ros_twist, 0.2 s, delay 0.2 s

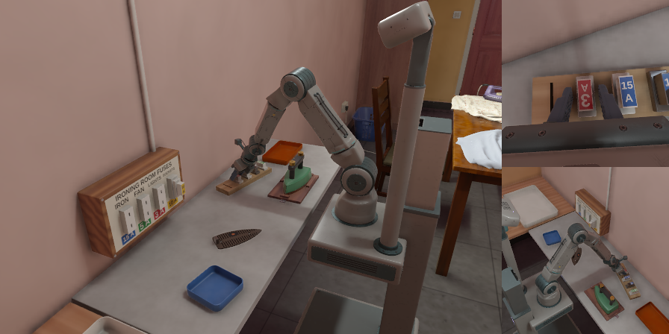R 611 -112 51, 55 -16 -82, -27 -96 0, 38. Base. Camera -116 1206 816, 40 -81 -43, -90 -43 -2

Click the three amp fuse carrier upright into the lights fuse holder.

twist: {linear: {x: 0.000, y: 0.000, z: 0.002}, angular: {x: 0.00, y: 0.00, z: 0.00}}
gripper: {position: 0.000}
cmd_vel: {linear: {x: 0.000, y: 0.000}, angular: {z: 0.00}}
